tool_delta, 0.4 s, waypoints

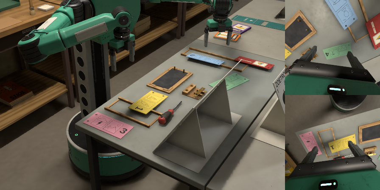R -86 696 1367, 0 100 1, 64 -1 77, 104. L 367 716 1620, 0 100 1, 98 0 17, 104. Base. Camera 897, 0 53 85, 100 0 0

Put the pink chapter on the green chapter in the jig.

R484418558500499494500 L457545566499499571500 B500500500
